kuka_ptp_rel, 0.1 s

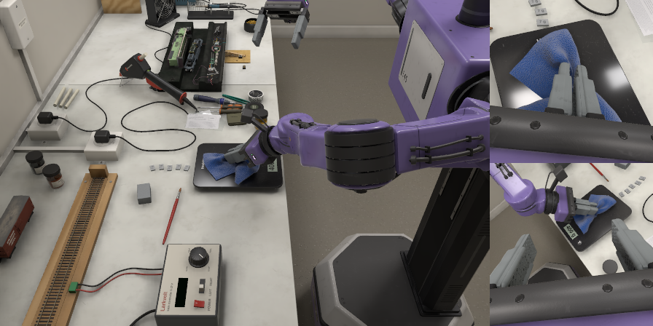R joints 142 86 53 131 113 58 -36, 425 -162 275, 29 76 -58, 88 -46 -16, 94. L joints 102 27 54 115 7 55 86, 531 1 45, 69 -37 -62, -47 -88 0, 8. Torso joints 661. Camera 493 819 742, 1 -75 -66, -100 -1 0

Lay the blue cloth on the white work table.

L: PTP_REL {A1 0.28, A2 1.40, A3 -0.46, A4 0.60, A5 -0.26, A6 -0.71, A7 -0.17}
L: GRIP(4.9)
